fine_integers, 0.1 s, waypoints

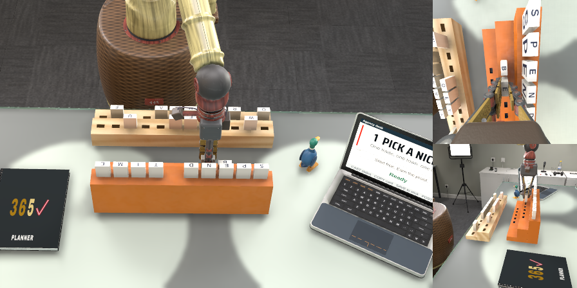R 672 135 140, 0 0 -100, 100 -6 0, 15. Camera 1821 -1 1590, -63 9 -77, 8 100 4
67181,13479,14027,22906,21488,-69,1479

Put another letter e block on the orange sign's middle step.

67181,13483,12527,22949,21481,-24,796
